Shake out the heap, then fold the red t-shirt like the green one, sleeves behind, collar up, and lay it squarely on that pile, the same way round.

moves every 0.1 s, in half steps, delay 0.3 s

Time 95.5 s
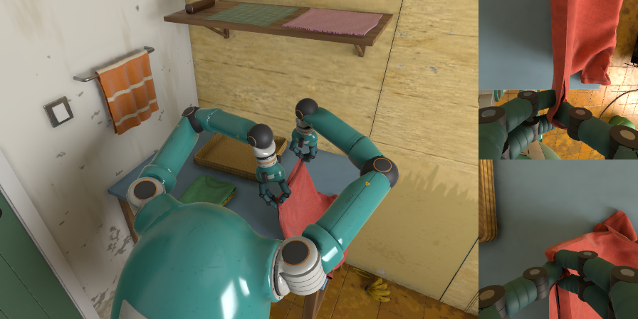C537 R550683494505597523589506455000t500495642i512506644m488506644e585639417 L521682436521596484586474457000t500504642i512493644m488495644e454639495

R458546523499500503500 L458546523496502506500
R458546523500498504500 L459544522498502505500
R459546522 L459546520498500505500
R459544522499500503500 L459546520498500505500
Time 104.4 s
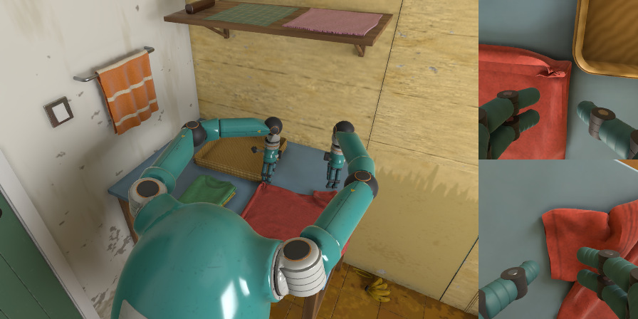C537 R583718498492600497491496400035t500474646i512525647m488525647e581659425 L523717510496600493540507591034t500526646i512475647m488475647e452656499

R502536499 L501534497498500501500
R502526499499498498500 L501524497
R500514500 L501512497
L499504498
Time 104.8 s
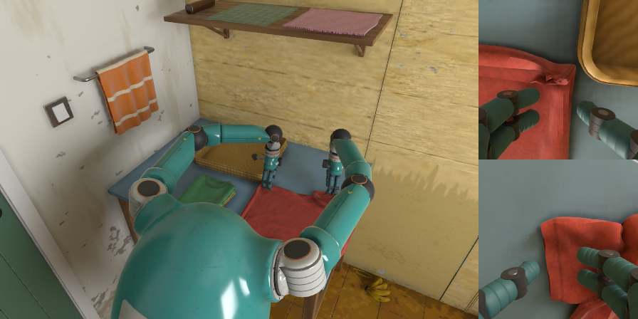C537 R584727498495600495493495400035t500474646i512525647m488525647e579663426 L523726510496600493540509591034t500526646i512475647m488475647e453660499

hold
hold
hold
R500502500 L500502500
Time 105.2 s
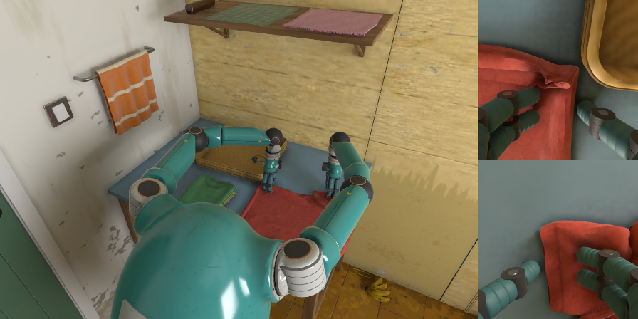C537 R584729498495600495494495400035t500474646i512525647m488525647e579664426 L523727509496600492540509591034t500526646i512475647m488475647e453661499

L500504500
R500504500 L500506500
R500504500 L500506500t500501500
R500506500
R500506500 L499506498t500502500
hold
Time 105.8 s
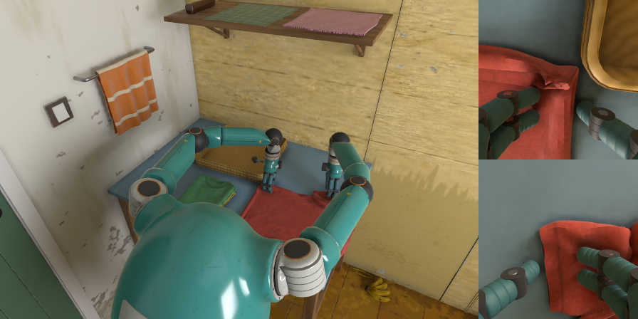C537 R584730498495600495494495400035t500474646i512525647m488525647e579664426 L523728509496600493540508591034t500526646i512475647m488475647e453661499

R500504500
Lt500502500
Rt500501500i500499500m500499500 L500506500t500501500i500501499m500502499
R500506500 Lt500497500i500504499m500504499
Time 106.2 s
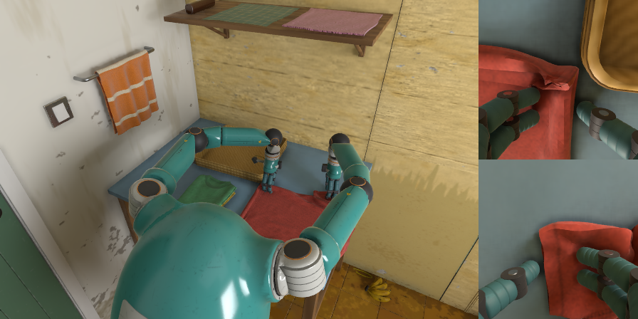C537 R584730498495600495494495400035t500474646i512525647m488525647e579665426 L523728509496600493540508591034t500526645i512475647m488475647e453661499

Rt500503500i500497500m500497500 Lt500491498i500508498m500508498
R500504500t500508498i500494498m500494498 Lt500481494i500515495m500515495
Rt500517494i500486496m500487496 Lt500471487i500523491m500523491
Rt500525489i500480493m500480493 Lt500505503i500496502m500496502
R500502500t500516494i500486496m500487496 L500502500t500511506i500492504m500493504
R500502500t500507498i500492498 Lt500518508i500487505m500487505
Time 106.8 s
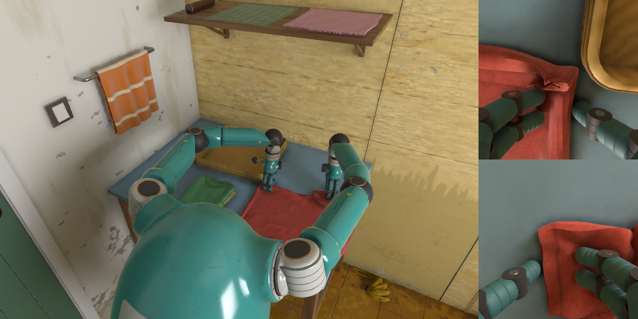C537 R584731498495600495494495400027t500478645i512522646m488521646e579665426 L523729509496600493540508591012t500514642i512485644m488485644e453662499

Rt500498503i500499501m500499501 L500506500t500509503i500493502
R501504502t500496504i500501502m500501502 L498508501t500508503m500494502
R501506502t500495504i500502502m500502502 Lt500509503i500498501m500496501
Rt500495503i500503502m500503502 Lt500509503
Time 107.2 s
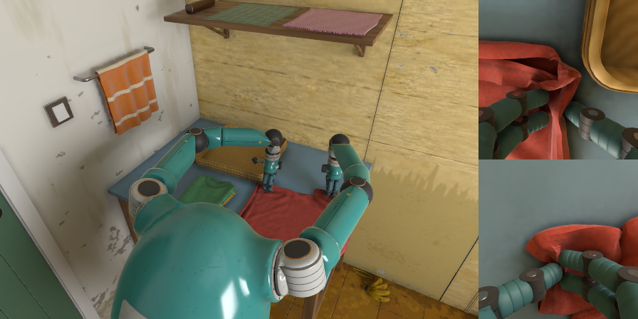C537 R584731498495600495494495400000t500494639i512508643m488508642e579665426 L523728509496600493540508591019t500517644i512480646m488481646e453661499

R500506500t500496502m500503502 L499508503t500510503
Rt500496502i500504502 L499506503t500510503
Lt500506502i500501500m500499500
Rt500495502i500505503m500504502 Lt500497499i500505498m500505498
Rt500493502i500507503m500506502 Lt500489496i500511496m500511496
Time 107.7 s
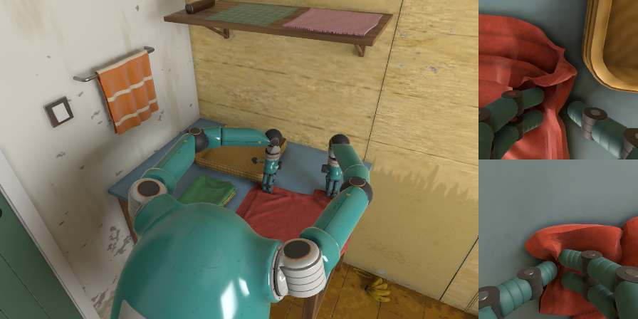C537 R584731498495600495494495400003t500490643i512509644m488510645e579665426 L523728509496600493540508591024t500519645i512478647m488478647e453661499

R501506502t500492503i500509503m500507502 L499506503t500481492i500516494m500516494
Rt500492502m500507501 L500504500t500482492i500514495m500514495
R501506497t500493502i500509502m500507501 Lt500493498i500506499m500506499
R501506497t500492502i500508502 L500502500t500502502i500500501m500500501
R500506500t500493502i500508502m500504501 L501504502t500504503i500498502m500498502
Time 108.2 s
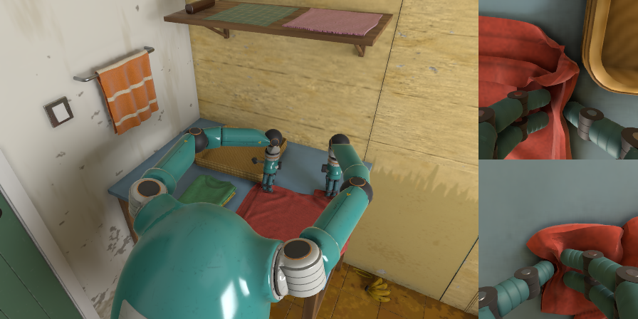C537 R584731498495600495493495400010t500486644i512512645m488514646e579665427 L523729509496600493540509591000t500507640i512490643m488489643e453662499

Ri500507502m500503501 L501506502t500505503m500497502
R500506500t500494502m500502501 L500506500t500504503i500497502
Lt500504502i500497502m500497502
R500506500m500500501 Lt500504502i500496502m500496502
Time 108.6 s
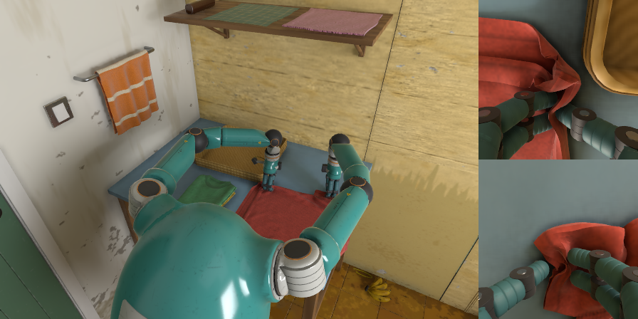C537 R584731498495600495493495400020t500482645i512518646m488519646e579665426 L523729509496600492540509591000t500508642i512491644m488490643e453662499

Rt500500501i500499501m500497500 Lt500504502m500497502
Rt500507498i500495499m500493498 Lt500505502m500497502
R500504500t500519492i500485495m500484494 L500506500t500506502i500495502m500496502
Rt500529485i500477490m500477490 Lt500508503i500495502m500495502
Rt500521490i500483493m500483493 L500506500t500505503i500497502m500497502
R501502502t500513494i500488496m500488496 Lt500505503m500497502
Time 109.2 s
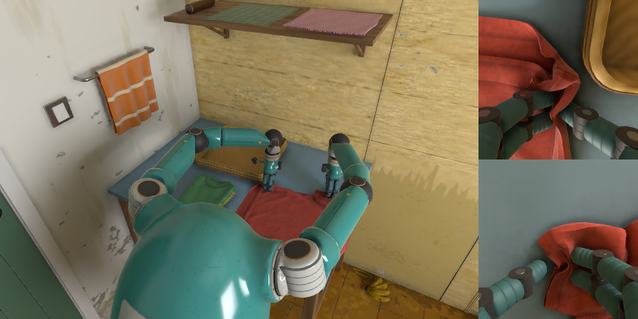C537 R584731498495600495494495400011t500487644i512516646m488514645e579665426 L523729509496600492540509591004t500510643i512489645m488489645e453662499

R501504502t500509496i500491497m500491497 L500506500t500506503
Rt500506498i500493498m500493498 Li500498501
R500506500t500503499i500495499m500496499 L500506500t500507502i500498501m500498501
Rt500500501i500498500m500498500 Lt500507502m500498501
